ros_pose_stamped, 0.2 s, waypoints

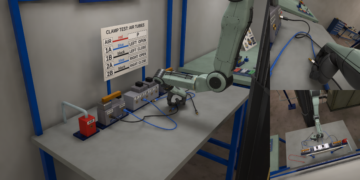R 286 -317 1, 4 -15 -99, -94 -33 1, 8, tips 22 37 129, 24 75 130, 8 53 89, -13 48 80. Base. Camera 407 1104 689, 9 -92 -38, -100 -8 -2
pose: {position: {x: 0.2858, y: -0.3167, z: 0.0008}, orientation: {x: 0.812, y: -0.578, z: 0.061, w: 0.049}}
gripper: {position: 0.0078}
thumb: {thumb_x: 0.0223, thumb_y: 0.0369, thumb_z: 0.1291}
index: {index_x: 0.0236, index_y: 0.0751, index_z: 0.1302}
middle: {middle_x: 0.0081, middle_y: 0.0526, middle_z: 0.0894}
ring: {ring_x: -0.0132, ring_y: 0.0482, ring_z: 0.0796}
base: {forward: 0.0000, left: 0.0000, turn_left: 0.000}

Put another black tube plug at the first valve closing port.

pose: {position: {x: 0.2881, y: -0.3157, z: 0.0017}, orientation: {x: 0.813, y: -0.577, z: 0.062, w: 0.044}}
gripper: {position: 0.0101}
thumb: {thumb_x: 0.0223, thumb_y: 0.0349, thumb_z: 0.1281}
index: {index_x: 0.0236, index_y: 0.0762, index_z: 0.1312}
middle: {middle_x: 0.0081, middle_y: 0.0526, middle_z: 0.0896}
ring: {ring_x: -0.0132, ring_y: 0.0482, ring_z: 0.0797}
base: {forward: 0.0007, left: 0.0000, turn_left: -0.001}
